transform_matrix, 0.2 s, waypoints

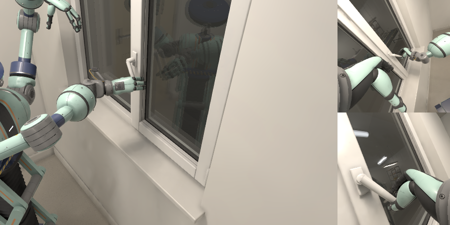R 598 235 1393, 53 77 -35, 83 -37 42, 22, tips 10 19 126, 21 56 125, 4 56 125, -12 57 122. L 272 290 1580, 0 0 -100, -100 0 0, 96, tips 15 12 123, 21 -106 124, 4 -106 125, -13 -107 122. Camera 715 -822 2034, 2 80 -60, 100 4 8
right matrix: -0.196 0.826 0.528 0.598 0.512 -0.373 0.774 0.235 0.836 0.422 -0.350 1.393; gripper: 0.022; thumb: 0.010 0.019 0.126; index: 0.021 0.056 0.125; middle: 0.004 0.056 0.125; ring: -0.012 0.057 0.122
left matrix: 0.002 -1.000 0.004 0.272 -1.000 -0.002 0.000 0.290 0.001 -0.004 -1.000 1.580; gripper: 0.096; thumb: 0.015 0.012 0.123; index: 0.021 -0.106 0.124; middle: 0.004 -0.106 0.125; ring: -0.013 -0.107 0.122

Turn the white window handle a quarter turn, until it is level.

right matrix: -0.252 0.775 0.580 0.622 0.610 -0.339 0.717 0.213 0.752 0.534 -0.387 1.416; gripper: 0.001; thumb: 0.016 0.064 0.113; index: 0.022 0.056 0.125
left matrix: 0.002 -1.000 0.001 0.276 -1.000 -0.002 0.002 0.286 -0.002 -0.001 -1.000 1.580
